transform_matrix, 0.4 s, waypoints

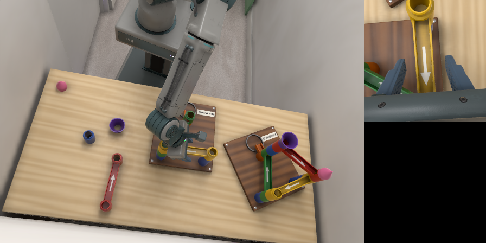R 530 286 902, -10 47 -88, 98 21 0, 56. Base. Camera 818 200 1769, -40 4 -92, -30 94 17
matrix: -0.184 0.978 -0.102 0.530 0.857 0.211 0.471 0.286 0.482 -0.001 -0.876 0.902; gripper: 0.056
base: 0.000 0.000 0.000

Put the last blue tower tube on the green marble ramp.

matrix: -0.031 0.999 -0.016 0.536 0.876 0.035 0.480 0.251 0.481 0.001 -0.877 0.961
